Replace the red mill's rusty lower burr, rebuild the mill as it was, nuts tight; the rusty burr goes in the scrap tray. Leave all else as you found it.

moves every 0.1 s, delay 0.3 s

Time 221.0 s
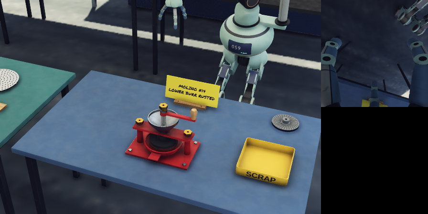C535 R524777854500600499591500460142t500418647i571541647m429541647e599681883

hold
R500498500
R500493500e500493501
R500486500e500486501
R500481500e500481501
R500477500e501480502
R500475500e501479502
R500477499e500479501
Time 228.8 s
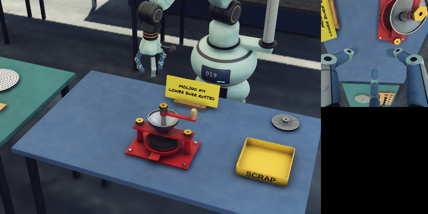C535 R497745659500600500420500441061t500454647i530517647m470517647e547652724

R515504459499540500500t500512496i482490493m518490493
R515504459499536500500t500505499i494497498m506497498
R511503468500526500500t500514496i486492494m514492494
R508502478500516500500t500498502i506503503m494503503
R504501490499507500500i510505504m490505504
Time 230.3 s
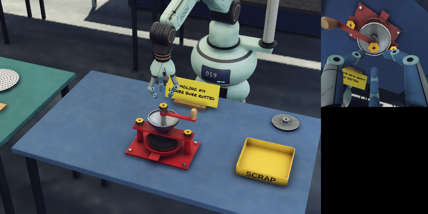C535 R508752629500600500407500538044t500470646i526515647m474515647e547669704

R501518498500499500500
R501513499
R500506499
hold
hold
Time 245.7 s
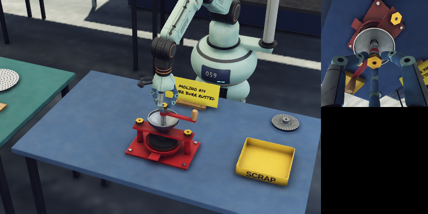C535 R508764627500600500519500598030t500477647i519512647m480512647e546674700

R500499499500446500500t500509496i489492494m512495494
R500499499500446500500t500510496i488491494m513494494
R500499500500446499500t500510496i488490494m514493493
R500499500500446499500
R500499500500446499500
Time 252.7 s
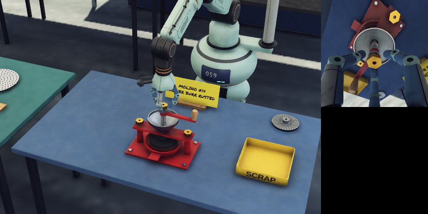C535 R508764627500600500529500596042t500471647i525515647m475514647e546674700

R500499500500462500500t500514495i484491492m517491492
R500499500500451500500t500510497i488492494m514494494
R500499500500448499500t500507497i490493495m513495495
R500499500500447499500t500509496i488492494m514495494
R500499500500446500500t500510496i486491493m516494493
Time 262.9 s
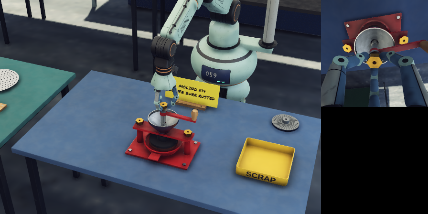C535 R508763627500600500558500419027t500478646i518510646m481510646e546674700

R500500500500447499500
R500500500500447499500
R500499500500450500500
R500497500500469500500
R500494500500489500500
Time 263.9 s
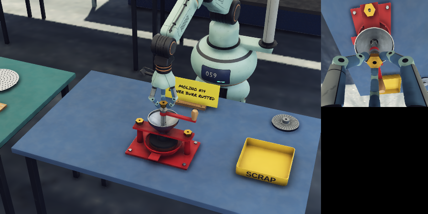C535 R508761627500600500586500551027t500478646i519510646m482511646e546673701

Rt500513494i484491492m515490492
hold
hold
R499494504500501500500
R499491511500503500500
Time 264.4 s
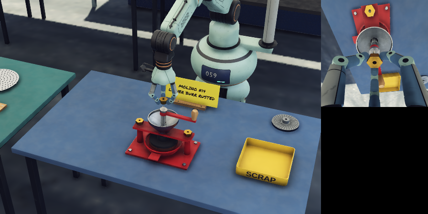C535 R508757627500600500586500551027t500478646i519510646m482511646e547672701

R498496526500507500500
R497506540500511500500
R496515547500514500500
R496522546500516500500
R496528543500518500500
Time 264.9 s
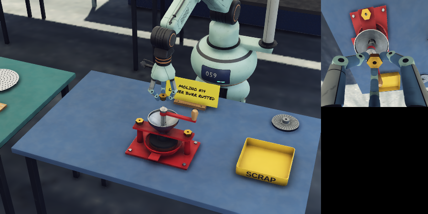C535 R508755632500600500589500546027t500478646i519510646m482510646e547667705

R496531541501519500500
R497534538501520500500
R498538536500521500500
R498541531500520500500
R498543528501519500500
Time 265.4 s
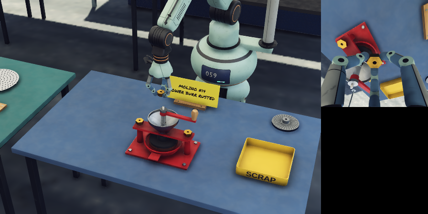C535 R506768656500600500599500517027t500478646i519510646m482510646e547658716

R498545523501517500500
R498547518500515500500
R499547513500514501500
R500545508500511501500
R500538504500506500500
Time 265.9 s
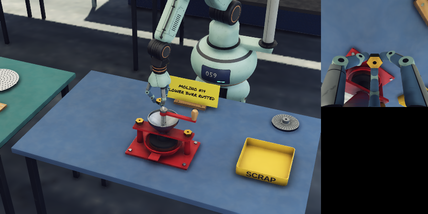C535 R504791673500600500598500480027t500478646i519510646m482510646e540662715

R500527501500502500500
R500518501
R500509500
hold
hold
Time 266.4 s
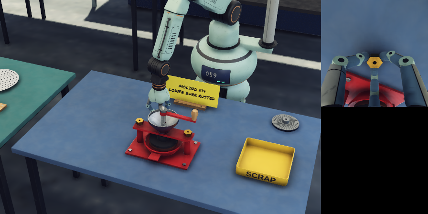C535 R504813677500600500593500464027t500478646i519510646m482510646e532675708

Rt500509496i488493494m512493494
Rt500503499i496498499m504497499
R500499500t500499500i501501500m499500500
R500498500t500497500i503502500m497502500
R500496500t500495500i504502500m496503500
R500492500t500493500i506504500m493504500
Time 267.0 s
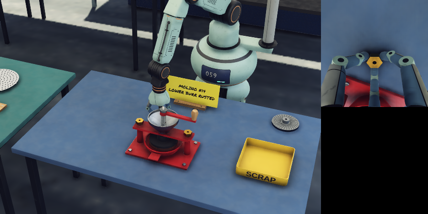C535 R504816677500600500593500464028t500477646i519511646m481511647e531677707

R500485500t500496500i505503500m495503500
R500476500t500498500
R500463498
R501453496
R501450490
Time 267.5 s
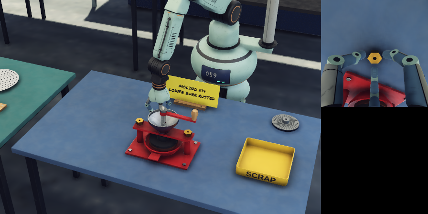C535 R504810677500600500593500464043t500470646i525514647m475515647e533674709

R501450484
R501453478
R502454474
R503459470
R503460464
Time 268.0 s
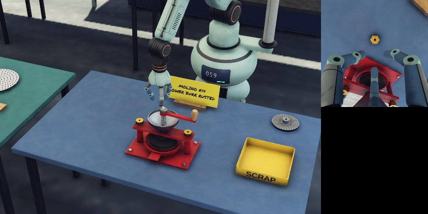C535 R504785671500600500593500464044t500470646i526515646m474515647e541660717

R503464460500501500500
R503467458
R504472456
R504476454
R504484453
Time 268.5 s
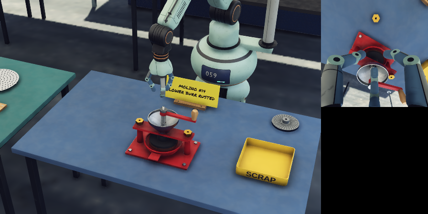C535 R506763653500600500593500463044t500470646i526515646m474515647e547657716

R504493455
R502508470
R501521484
R500527494
R500528499
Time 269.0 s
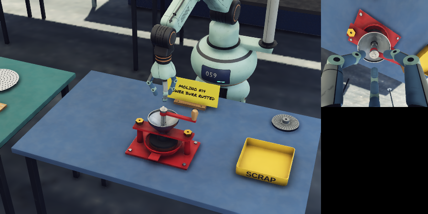C535 R508754629500600501593500463044t500470646i526515646m474515647e547668704

R500522501
R500514500
R500508500
hold
hold
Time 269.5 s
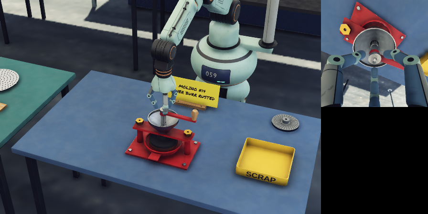C535 R508767627500600500593500463044t500470646i526515646m474515647e546675700

hold
Rt500511500i490494500m510494500
R501499500
Rt500511500i490494500m511494500
Rt500502499i497498498m504498498
Rt500504498i495497497m505497497
Rt500505497i493496496m507496496
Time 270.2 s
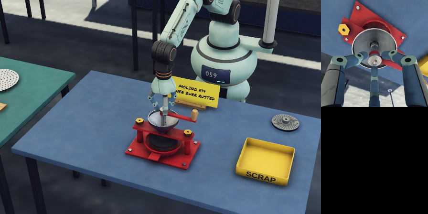C535 R509768627500600500593500463030t500478646i520512647m480512647e546676699

R500498500t500507497i492496497m508495496
R500494500m507496497
R500485500
R500474500
R500471506
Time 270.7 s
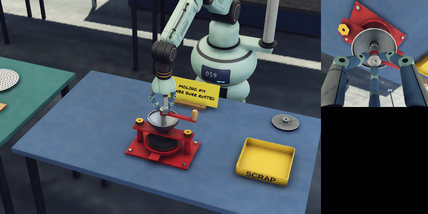C535 R509768627500600500593500463025t500479646i518510646m483510646e546675699

R499476516
R497489529
R495504542
R495516549
R495524550
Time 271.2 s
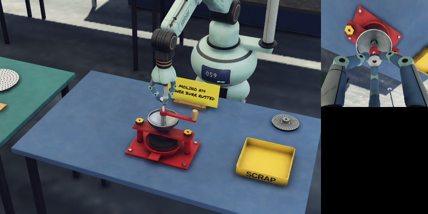C535 R509756630500600500593500463024t500479646i517510646m483510646e547669704

R496530546
R496533542
R496537540
R497541537
R498544532
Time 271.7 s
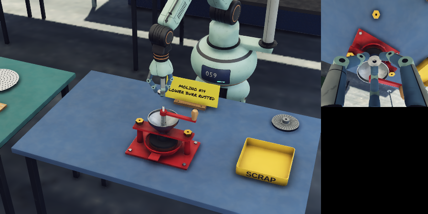C535 R506765654500600499593500463024t500479646i517510646m483510646e547658716

R498548527
R498549520
R498550514
R499545508
R500536503
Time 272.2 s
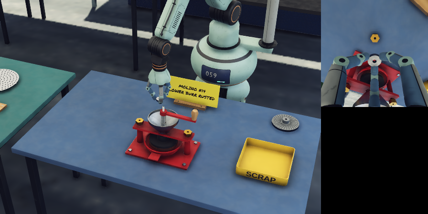C535 R504789673500600500593500463024t500479646i517510646m483510646e541661716

R501526501
R500515500
R500507500i493496497m507495497
hold
hold
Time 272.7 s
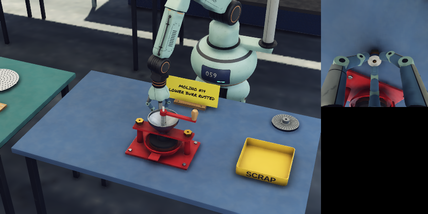C535 R504810677500600500593500463024t500479646i517510646m483510646e533673710

R500501501t500503499i496498499m503497499
Rt500501500i499500500m501500500
R500500501t500498500i502501500m498501500
Rt500496500i504502500m496502500
R500497500t500493500i506504500m493504500
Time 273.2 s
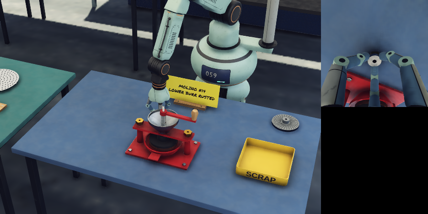C535 R504812677500600500593500463025t500479646i518510646m483510646e533674709

R500493500t500493500i506504500m492505501
R500484500t500496500i504503500m494503501
R500476499500501500500m498501500
R500464497500509500500
R501455495500518500500
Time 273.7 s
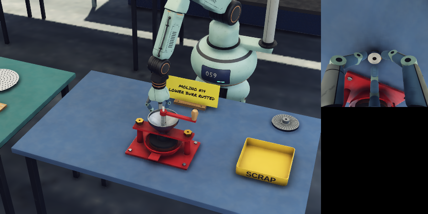C535 R504810677500600500593500463038t500473646i523513646m477513646e533673710

R501451490500527500500
R501454485500533500500
R502457479501537500500
R502462476501539499500
R502465473500541500500
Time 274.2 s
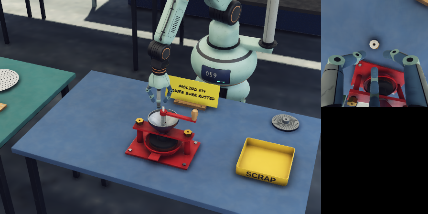C535 R504790675499600500581500441042t500471646i525514646m475514646e540661717

R503467471500541500500
R503469468500542500500
R503472465500542500500
R503475463499541500500
R504477461499540500500
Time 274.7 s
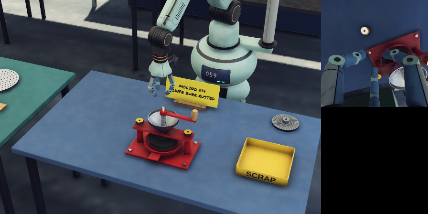C535 R505769662500600500520500402042t500471646i525514646m475514646e547656718

R504481458500538500500
R504485456500536500500
R504495458500529501500
R503506467499521501500
R502518481499512500500
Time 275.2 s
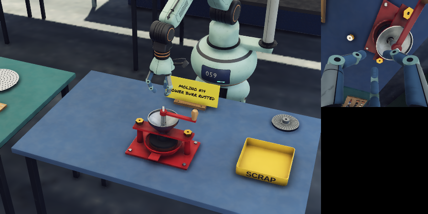C535 R507755641500600500448500415042t500471646i525514646m475514646e548661711

R500527493499505500500
R500530499
R500529501
R500522500
R500515500
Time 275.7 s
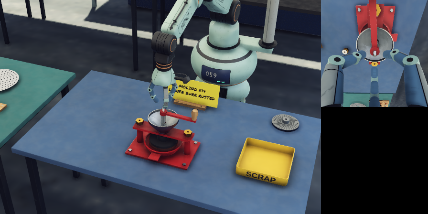C535 R509760627500600500422500437042t500471646i525514646m475514646e546673701

R500507500
hold
hold
R500500500t500505500i495497500m504498500
Rt500512500i490494500m509495500
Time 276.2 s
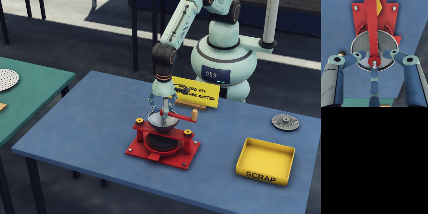C535 R509771627500600500422500437042t500471646i525514646m475514646e545677699

Ri490494500m509495500
Rt500511500i490494500m510494500
R499500500t500500499i495497500m501500500
Rt500505498i494497497m506497497
Rt500513493i484491490m516491491
